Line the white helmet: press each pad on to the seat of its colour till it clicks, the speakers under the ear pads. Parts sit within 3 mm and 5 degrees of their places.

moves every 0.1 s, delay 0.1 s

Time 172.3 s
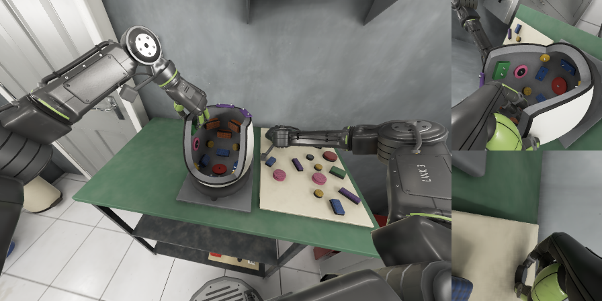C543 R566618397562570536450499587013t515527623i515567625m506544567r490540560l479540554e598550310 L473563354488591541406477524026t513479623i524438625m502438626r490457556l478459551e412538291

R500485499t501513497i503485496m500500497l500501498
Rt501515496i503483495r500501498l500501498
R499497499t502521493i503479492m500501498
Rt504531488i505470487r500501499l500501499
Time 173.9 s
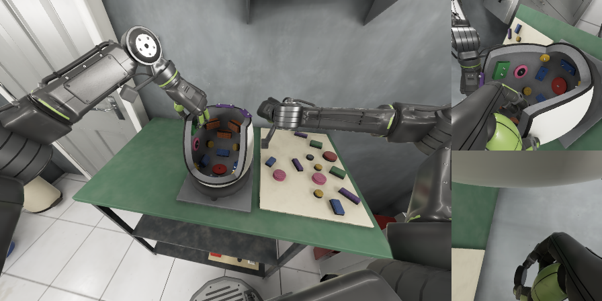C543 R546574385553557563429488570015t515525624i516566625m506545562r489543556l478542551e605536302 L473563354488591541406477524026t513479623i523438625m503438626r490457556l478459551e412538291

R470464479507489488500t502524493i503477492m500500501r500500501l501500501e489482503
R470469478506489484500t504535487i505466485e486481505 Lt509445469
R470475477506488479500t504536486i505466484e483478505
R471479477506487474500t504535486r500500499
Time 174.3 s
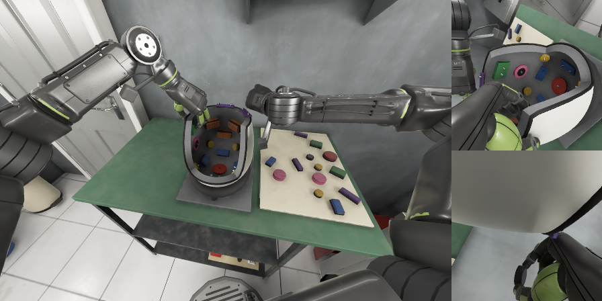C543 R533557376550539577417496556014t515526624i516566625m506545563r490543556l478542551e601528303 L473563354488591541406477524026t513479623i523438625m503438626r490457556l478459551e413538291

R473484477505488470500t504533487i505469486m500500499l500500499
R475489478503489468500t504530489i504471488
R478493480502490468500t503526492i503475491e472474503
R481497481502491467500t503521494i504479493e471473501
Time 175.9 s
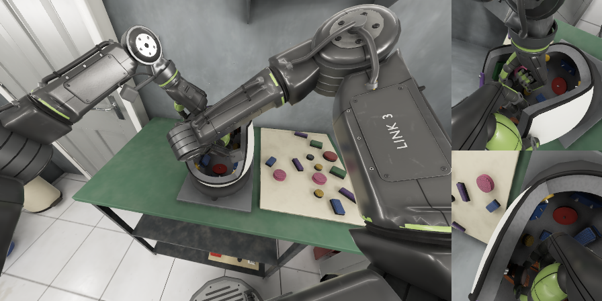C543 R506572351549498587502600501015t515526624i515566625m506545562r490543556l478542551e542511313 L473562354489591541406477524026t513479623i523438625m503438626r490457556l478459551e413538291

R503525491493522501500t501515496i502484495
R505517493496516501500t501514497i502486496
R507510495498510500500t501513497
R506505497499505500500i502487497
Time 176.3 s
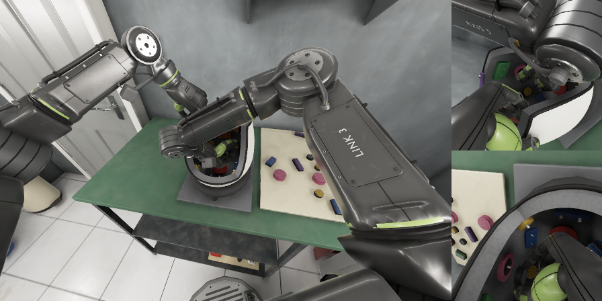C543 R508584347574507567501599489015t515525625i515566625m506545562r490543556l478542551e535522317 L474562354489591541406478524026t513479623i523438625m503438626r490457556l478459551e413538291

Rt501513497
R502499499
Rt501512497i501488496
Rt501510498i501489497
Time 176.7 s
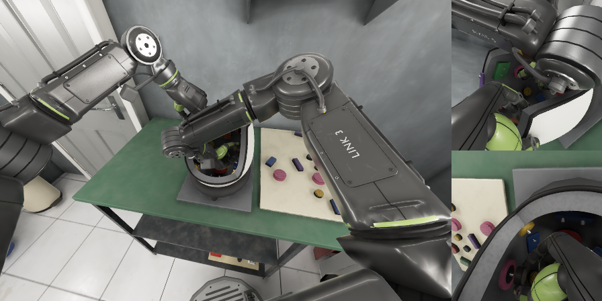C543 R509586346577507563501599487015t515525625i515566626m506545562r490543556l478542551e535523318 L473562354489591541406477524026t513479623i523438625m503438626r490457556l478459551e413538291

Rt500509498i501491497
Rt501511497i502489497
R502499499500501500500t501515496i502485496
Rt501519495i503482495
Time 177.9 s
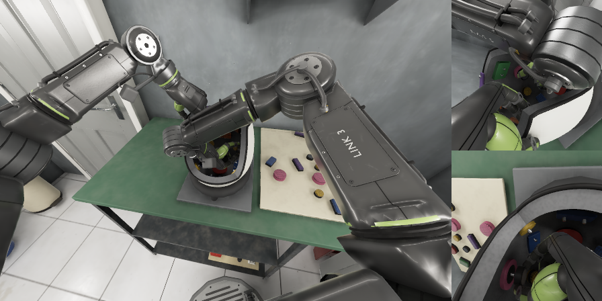C543 R510586346577509563499599487015t515525625i515566625m506545562r490543556l478542551e536523318 L473562354489591541405478524026t513479623i523438625m503438626r490457556l478459551e413538291

R504499499t501512497i501488497
R504499499
R505499499
R505499498t501513497i502487496
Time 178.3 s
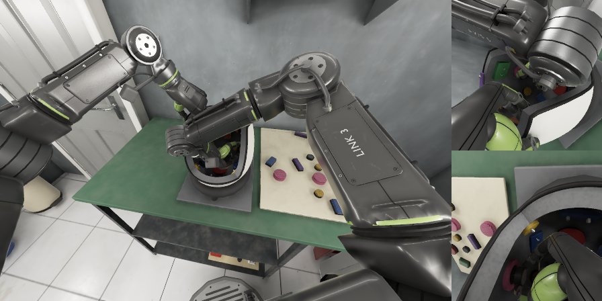C543 R511586347577509563499599487015t515525625i515566625m506545562r490543556l478542551e537523318 L473562354489591541405478524026t513479623i523438625m503438626r490457556l478459551e413538291

R505499498
R506499498 Lt508445469m501524487
Rt505515496i503484495
Rt506519495i503480494
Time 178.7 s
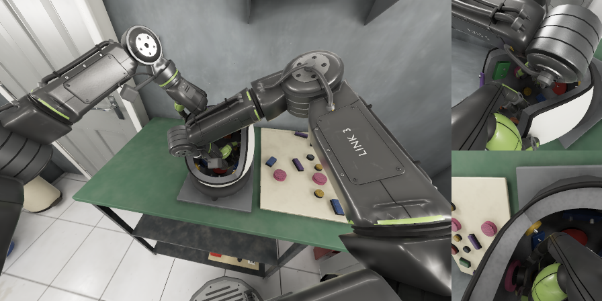C543 R512586346577509563499599487015t512525624i515566625m506545562r490543556l478542551e539522318 L474562354489591541405478524026t513479623i523438625m504438626r490457556l478459551e413538291

Rt507521494i503479493 Lm497521489
Rt506524493i504476492
Rt503524493i504478492
R500500500500500500500 Lm501524487
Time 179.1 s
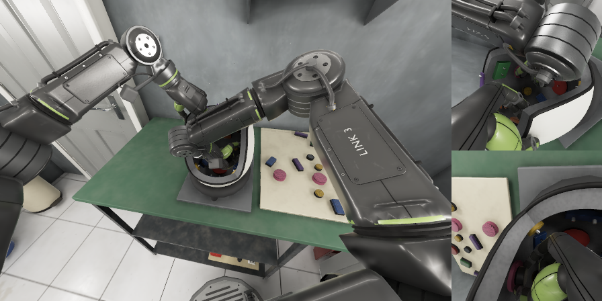C543 R513586346577509563499599487015t515525624i515565625m506545562r490543556l478542551e539522318 L473562354489591541405478523026t512479623i523438625m504438626r490457556l478459551e413538291

R498500500t503523493
R494500500t503520495i502482494
R491499500t502513497i501489497
R494499499t501511498i500491498 Lm499523488
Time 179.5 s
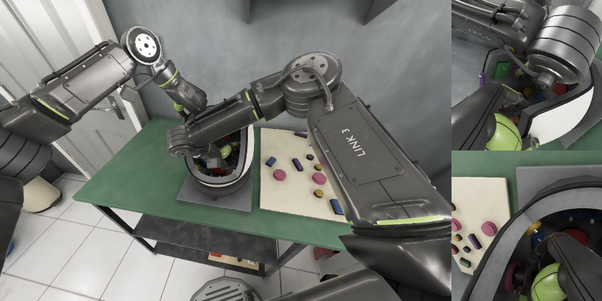C543 R511586347577509563499599487015t515525624i516565625m506545562r490543556l478542551e537523318 L473562354489591541405478523026t512479623i523438625m506438626r490457556l478459551e413538291

Rt501511498
Rt501510498
Rt501509498i502491498
R500499499t500507498i501493498m500500501r500500501l501500501
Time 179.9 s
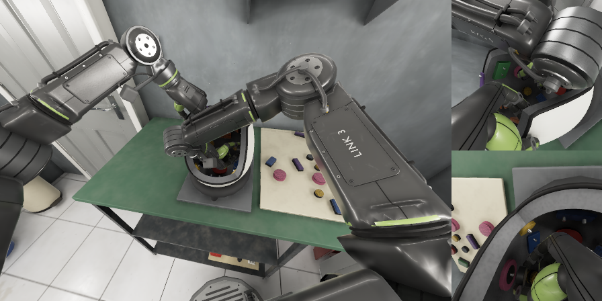C543 R510586347577509563499599487016t516525625i515566625m506545562r490543556l478542551e536523318 L473562354489591541405478523026t512479623i523438625m505438626r490457556l478459551e413538291

R497499499502500504500t500507499m500500502l501499501
R494499499505502508500m500500503r500499502l501499502
R495499499509505514500t501510498i502490498m500500502e508493499
R498500499511507520500t501512497i502488497m500501500r500501500l500501500
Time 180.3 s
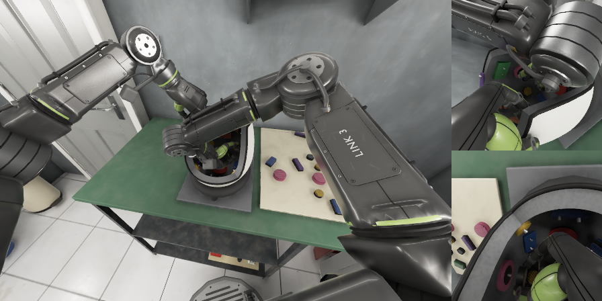C543 R508586347577511563493599491016t515524625i515566625m506544564r490543557l479541552e537523318 L473562354489591541405478523026t512479623i523438625m505438626r490457556l478459551e413538291

R500499499513509525500r500501499
R500498499513511527500t501511498i501489497m500500498
R500497500512513528500t501510498r500500499l500500499
R500496501511514528500m500500499
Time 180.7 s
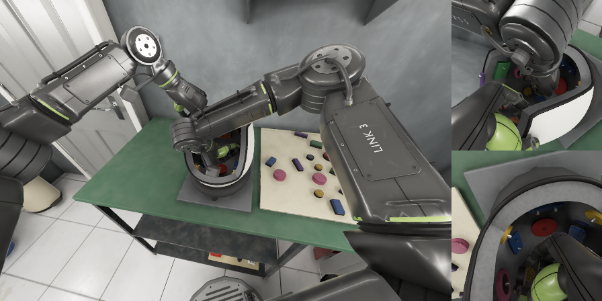C543 R507587346578528556459590512016t516525624i515566625m506545564r490543557l478542552e546520318 L473563354489591541405478523026t512479623i523438625m505438626r490457556l478459551e413538291

R500494502510515527500
R501492503509516527500
R501490505508518527500t500510498e528500497
R501489506507519527500 Lt510445469m499523487
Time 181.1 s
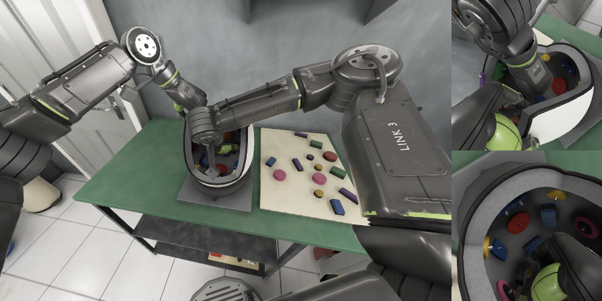C543 R507586347572552545432563537016t516525625i515566625m506545563r490543556l478542551e560520318 L473563354489591541405478523026t512479623i523438625m505438626r490457556l478459551e413538291

R500487507506519526500
R500486509505519526500
R500484510504518527500 Lm496521489
R499482511504516527500
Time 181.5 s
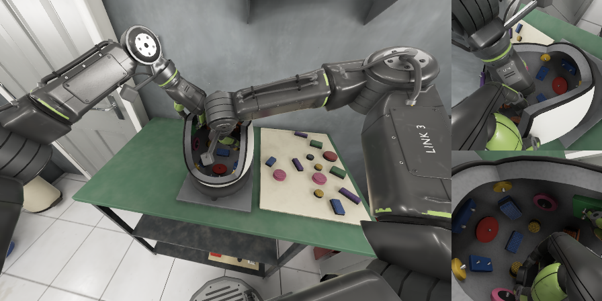C543 R506581350557576532427528562016t515525625i515566625m506545563r490543556l478542551e571521316 L473562354489591541405478523026t514479623i523438625m510438626r490457556l478459551e413538291

R498479513504513526500e524506494
R497476514505508524500e523505493
R495472515507503522500
R495470516509498520500
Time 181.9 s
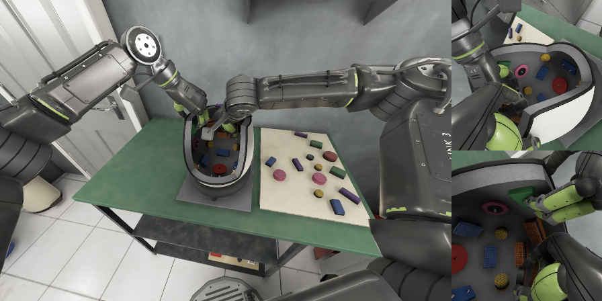C543 R504573356528591529436496576016t515525625i515566625m506545563r490543556l478542551e583524313 L473562354489591541405478523026t514479623i524438625m510438626r490457556l478459551e412538291

R498467518513493518500
R501465520516490515500t501512497i502488497
R505468521518489510500t501514496i502486496
R510474521519490505500t501516496i502484496
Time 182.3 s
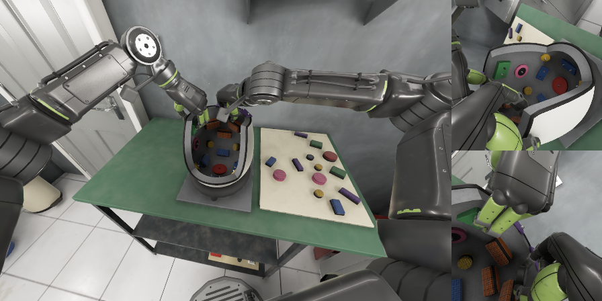C543 R502559366500589546435465567016t515525625i515566625m506545563r490543556l478542551e593528309 L473563354489591541405478523026t514479623i523438625m510438626r490457556l478459551e412538291

R518486521518492501500t501519495i503481494e519511489
R525498522515494497500t502523493i504477492 Lt509445468m495522488
R529510521511497494500
R529520519507500493500t502519495i503481494
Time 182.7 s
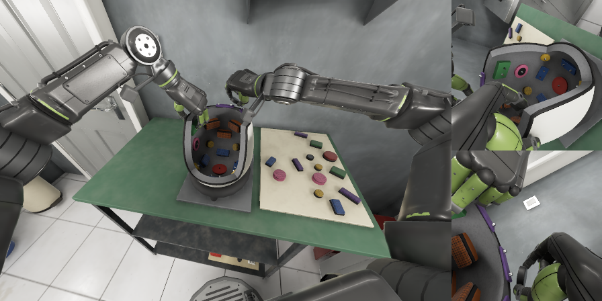C543 R509552377491574567428449546015t515525624i515566625m506545563r490543556l478542551e603534304 L473563354488591541405478523026t514479623i523438625m509438626r490457556l478459551e412538291

R529527517503502492500t502517496i502484495
R529531516501503492500t501510498i501490497r500501499
R530535516500504491500t501509499i501491498
R531539515498505490500t501509498i501491498
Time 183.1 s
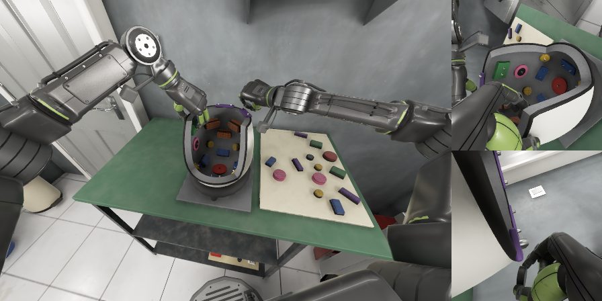C543 R523563385500570572423454545015t515525624i516566625m506545563r490543556l478542551e607540301 L473563354489591541405477524026t514479623i523438625m507438626r490457556l478459551e412538291

R532542515497506489500e500506501
R532545515497506488500t501509498i500492498r500499501e498506503
R531545514497507488500t501508498i501492498m500500501e495507506
R531546512496507487500l501499501e494509507
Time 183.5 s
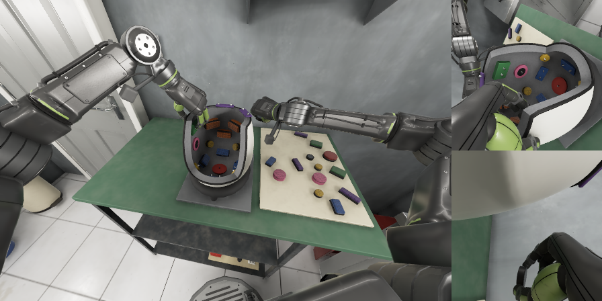C543 R538582393518571568421469553016t515525624i515566625m506545563r490543556l478542551e608543301 L473562354488591541405477524026t514479623i523438625m507438626r490457556l478459551e412538291

R530543511496506487500e493511508
R527540509497505488500t501509499i501491498e492509508
R521533507498504491500t501512498i501488497
R516527505498503493500i501489497l500501499
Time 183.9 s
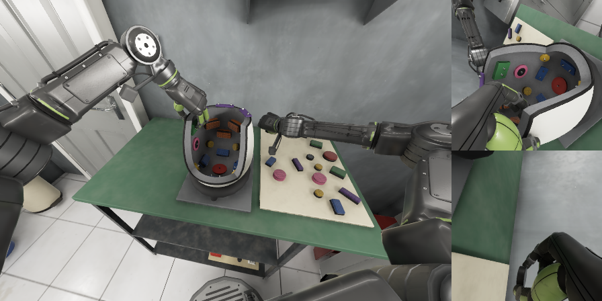C543 R552601398537569562422487561016t515524624i515566625m506545563r490543557l478541552e606547303 L473562354488591541405477524026t514479623i523438625m507438626r490457556l478459551e412538291

R509520502499502496500t501511497m500500499r500501499
R503515499500501498500t501509498i501491498
R500506499500500499500t501508498i501492498
R499500499m500500501r500499501l500500501
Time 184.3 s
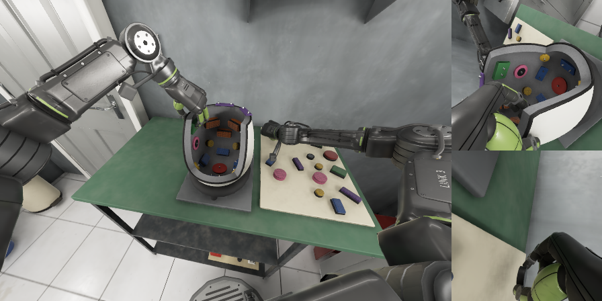C543 R557611400544568559424494564016t515525624i515566625m506545563r490543556l478542551e604550305 L473561354489591541405477524026t514479623i523438625m507438626r490457556l478459551e413537291

hold
Lt510445468i497525489m498523487
Rt501510498i502491497
Ri502490497r499501499
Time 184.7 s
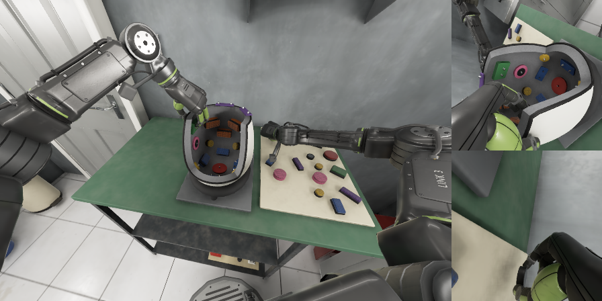C543 R557612400544568559423494564016t515524624i515566625m506545563r490542557l478542552e604550306 L473562354488591541406477524026t513479623i521438625m506438626r490457556l478459551e413537291

Rt501511498m500500499l501500499
R499498499t501514497i502487497
Rt501516496i502485496
hold
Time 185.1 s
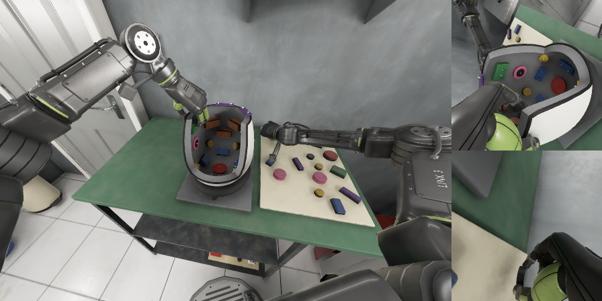C543 R557612400544568559423494564015t515525624i516566625m506545563r490543556l478542551e604550306 L473562354488591540406477524026t513479623i519438625m506438626r490457556l478459551e413537291

hold
R500500499t501514497i501486496
R500502499t501513497i501487496
R500504499
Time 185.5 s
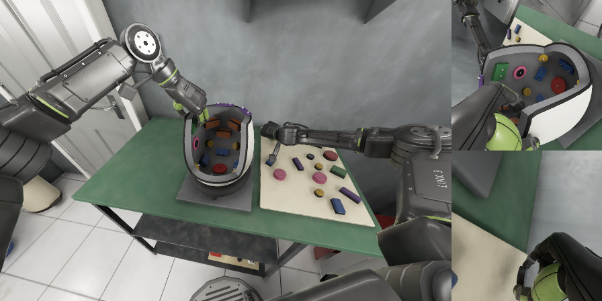C543 R557612400544568559423494564015t515525624i515566625m506545563r490543556l478542551e604550306 L473562354488591540406477524026t513479623i519438625m506438626r490457556l478459551e413537291

R500505498t502512497i502488497
R500505498i502489497
R500505499
R500504499
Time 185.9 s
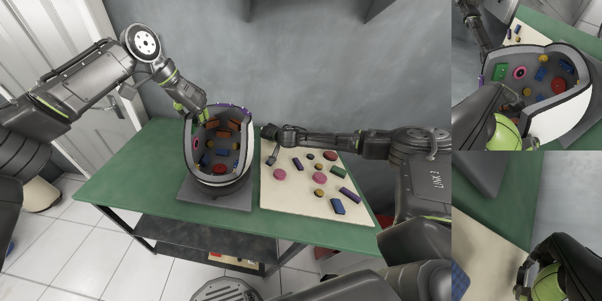C543 R557614400544568559423494564015t515525624i515566625m506545563r490543556l478542551e603552306 L473562354488591540406477524026t513479623i519438625m506438626r490457556l478459551e413537291

R500504499
R500504499i502488497
R500503499
R500499499t501513497i502487496 L500499499t510445469
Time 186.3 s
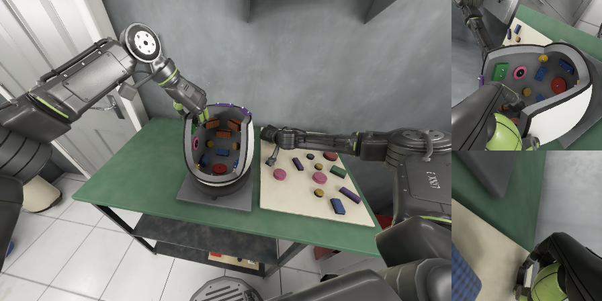C543 R557617400544568559423494564015t515525624i516566625m506545563r490543556l478542551e603553306 L473562354488591540406477524026t513479623i519437625m506438626r490457556l478459551e413537291

Rt502517496i502483495
hold
hold
Ri502484495
hold
